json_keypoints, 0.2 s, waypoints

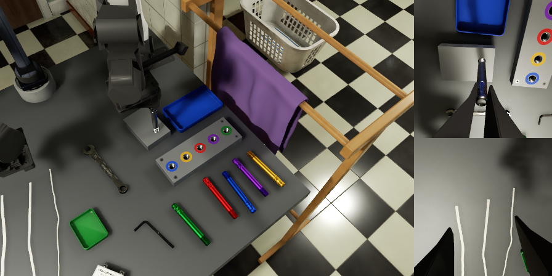R 266 -116 119, 0 -2 -100, 5 100 -2, 75. L 312 227 141, 0 1 -100, 100 1 0, 14. Camera 789 43 799, -43 31 -85, 53 85 4
{"right": {"points": [265.7, -113.7, 238.8, 263.9, -163.2, 119.6, 268.3, -68.3, 118.0]}, "left": {"points": [311.0, 225.8, 261.1, 328.5, 227.2, 141.2, 294.6, 226.9, 141.1]}}

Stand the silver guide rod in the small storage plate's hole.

{"right": {"points": [265.7, -113.6, 238.8, 264.0, -163.0, 119.6, 268.2, -68.1, 118.1]}, "left": {"points": [314.5, 225.0, 261.1, 329.6, 220.1, 141.0, 299.6, 232.8, 141.2]}}
